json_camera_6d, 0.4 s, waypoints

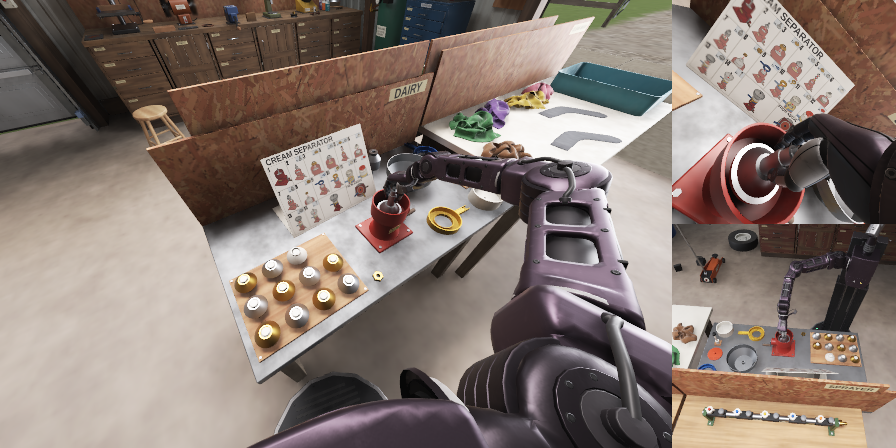R 187 -89 739, 0 65 76, -54 -64 54, 19, tips 13 23 105, 20 55 105, 6 55 105, -9 36 47, -18 35 42. Base. Head -18 50. Camera 679, 0 -64 -77
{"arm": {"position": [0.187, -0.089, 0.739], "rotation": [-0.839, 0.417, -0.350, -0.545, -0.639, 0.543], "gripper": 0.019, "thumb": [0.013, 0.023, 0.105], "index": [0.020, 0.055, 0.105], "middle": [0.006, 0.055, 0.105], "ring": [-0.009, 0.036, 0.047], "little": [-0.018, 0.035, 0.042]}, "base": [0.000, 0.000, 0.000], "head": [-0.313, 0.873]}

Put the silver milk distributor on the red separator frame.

{"arm": {"position": [0.187, -0.089, 0.739], "rotation": [-0.839, 0.417, -0.350, -0.545, -0.639, 0.543], "gripper": 0.042, "thumb": [0.013, 0.011, 0.105], "index": [0.020, 0.066, 0.105], "middle": [0.006, 0.066, 0.105], "ring": [-0.009, 0.035, 0.050], "little": [-0.018, 0.034, 0.045]}, "base": [0.000, 0.000, 0.000], "head": [-0.313, 0.873]}
